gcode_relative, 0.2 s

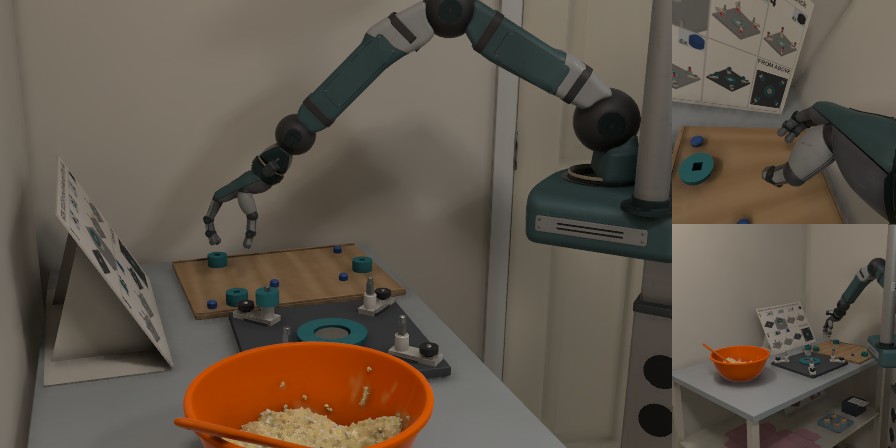R 671 303 100, -3 19 -98, 99 17 0, 52, tips 15 13 124, 24 80 125, 6 80 125. Base. Camera -313 1590 606, 48 -83 -28, -86 -50 0

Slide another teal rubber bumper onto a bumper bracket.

G91 G1 X37.3 Y-29.0 Z-0.1 A-0.8 B0.3 C-2.6 S51.6
